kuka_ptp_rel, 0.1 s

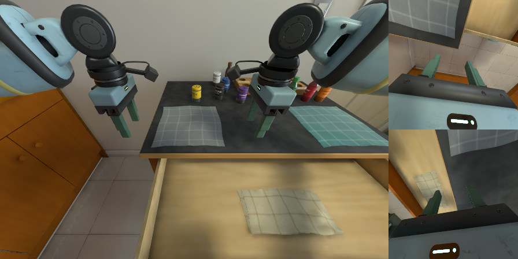R joints 141 36 -85 99 105 -102 -26, 514 -169 955, -1 0 -100, 100 0 -1, 60. L joints 140 38 -86 99 105 -102 -27, 514 179 954, -1 1 -100, -100 0 1, 60. Torso joints 280. Base. Head 0 42. Camera 236 0 1187, 74 0 -67, 0 -100 0

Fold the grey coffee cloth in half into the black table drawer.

R: PTP_REL {A1 -0.71, A2 -2.02, A3 -0.26, A4 -3.04, A5 -1.01, A6 0.35, A7 -1.20}
L: PTP_REL {A1 -0.74, A2 -1.62, A3 -0.25, A4 -2.58, A5 -1.00, A6 0.37, A7 -1.14}
